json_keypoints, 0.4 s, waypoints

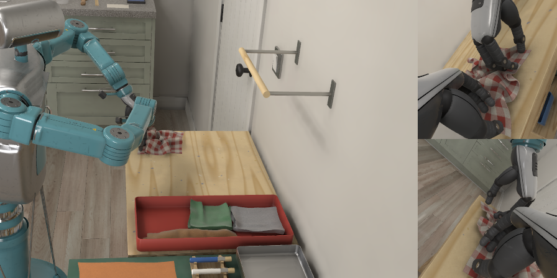R 479 107 22, 0 0 -100, 10 99 0, 24, tips 15 28 124, 21 66 125, 4 66 125. L 468 224 24, 0 0 -100, -88 47 0, 25, tips 15 -27 124, 21 -67 125, 4 -67 125. Base. Camera 376 -1736 1019, 16 87 -46, 99 -15 8
{"right": {"points": [478.5, 106.6, 141.5, 476.5, 85.1, 21.5, 480.9, 128.6, 21.6], "thumb": [14.7, 27.5, 123.9], "index": [21.2, 66.1, 125.0], "middle": [4.1, 66.3, 125.3]}, "left": {"points": [468.4, 224.0, 144.3, 448.0, 234.6, 24.4, 488.0, 213.4, 24.3], "thumb": [15.1, -26.6, 124.4], "index": [21.3, -67.2, 125.2], "middle": [4.1, -66.5, 125.1]}, "base": [0.0, 0.0, 0.000]}

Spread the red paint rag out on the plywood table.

{"right": {"points": [479.0, 105.7, 138.4, 477.2, 83.4, 18.5, 481.9, 127.1, 18.3], "thumb": [14.8, 27.2, 124.0], "index": [21.2, 65.5, 125.5], "middle": [4.2, 66.4, 125.5]}, "left": {"points": [466.3, 223.2, 137.3, 445.9, 234.0, 17.4, 485.8, 212.5, 17.2], "thumb": [15.0, -26.7, 124.4], "index": [21.3, -67.8, 125.2], "middle": [4.1, -66.4, 125.1]}, "base": [0.1, -0.2, 0.000]}
